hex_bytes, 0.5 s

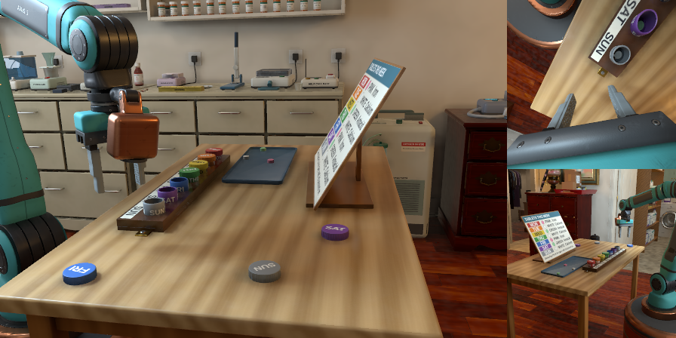R -231 222 761, 1 100 1, 81 -1 59, 60. Camera 1091, -1 26 96, 100 3 0

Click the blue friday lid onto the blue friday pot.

4EB4379C7800800800746
